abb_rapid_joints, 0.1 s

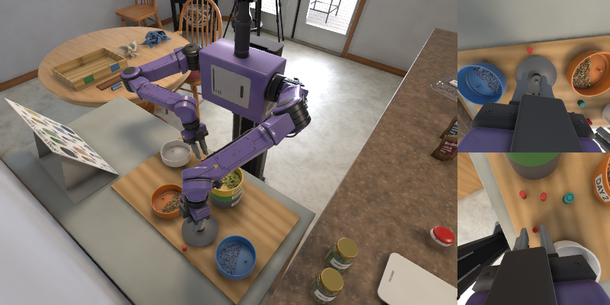R joints 80 33 95 123 -79 -84 39, 380 35 72, 10 39 -92, 97 -26 0, 26. L joints 117 25 45 65 -31 -78 25, 655 225 109, 12 -5 -99, -37 -93 0, 26. Torso joints 750. Base. Camera 930 533 878, -57 -38 -73, -57 82 2
T_ROB_R: MoveAbsJ [80.3,33.2,94.7,123.1,-78.9,-84.0,39.4], vmax, fine, tool0;
T_ROB_R: g_MoveTo 25.8;
T_ROB_L: MoveAbsJ [116.9,25.0,44.9,64.7,-30.8,-78.5,25.2], vmax, fine, tool0;
T_ROB_L: g_MoveTo 25.5;
Set_torso [750.0];
Set_base [0.0,0.0,0.0];

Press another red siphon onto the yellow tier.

T_ROB_R: MoveAbsJ [80.3,33.3,94.7,123.2,-78.9,-84.0,39.4], vmax, fine, tool0;
T_ROB_L: MoveAbsJ [111.8,19.0,41.9,54.9,-30.6,-73.1,34.6], vmax, fine, tool0;
Set_base [0.1,0.0,0.0];
